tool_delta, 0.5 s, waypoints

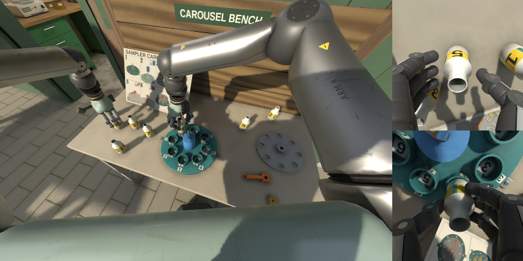R -71 493 394, 0 100 0, -94 0 -35, 35, tips 0 -25 145, 23 19 145, 0 28 147, -23 18 145. L -424 519 445, -1 100 -1, -59 0 81, 54, tips 0 36 145, 23 -35 147, 0 -35 147, -23 -35 147. Base. Camera 587, 0 81 58, 100 0 0

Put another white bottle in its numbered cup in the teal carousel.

R501499512500500500485t500509498i500500500m500487496r500499500 L499499509500500500501t500501500i500500500m500500500r500500500 B500500500
